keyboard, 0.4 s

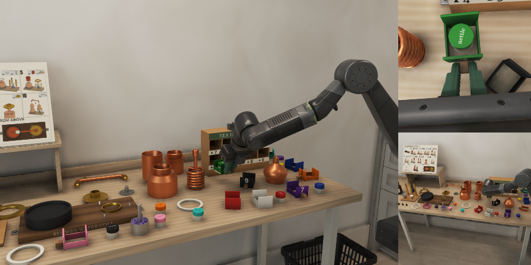R 111 441 1251, -23 87 44, 89 0 45, 13. Base. Camera 506, 0 23 97, 100 0 0

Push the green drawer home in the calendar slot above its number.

> a6 r3 w22 e2 x12
